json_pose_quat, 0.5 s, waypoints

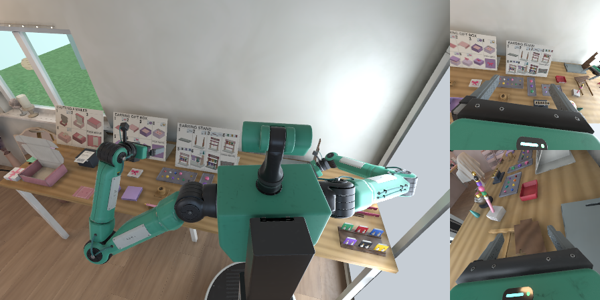R 516 -315 84, -7 83 -55, 98 -4 -19, 96. L 337 453 488, 80 -29 -53, -34 -94 0, 110. Base. Camera -404 135 1096, 76 0 -65, -2 -100 -2
{"right": {"position": [0.516, -0.315, 0.084], "rotation": [0.384, -0.666, -0.575, -0.280], "gripper": 0.096}, "left": {"position": [0.337, 0.453, 0.488], "rotation": [0.083, 0.862, -0.153, 0.477], "gripper": 0.110}, "base": [0.000, 0.000, 0.000]}

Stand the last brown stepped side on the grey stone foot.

{"right": {"position": [0.508, -0.305, 0.029], "rotation": [0.377, -0.665, -0.579, -0.283]}, "left": {"position": [0.336, 0.453, 0.488]}}
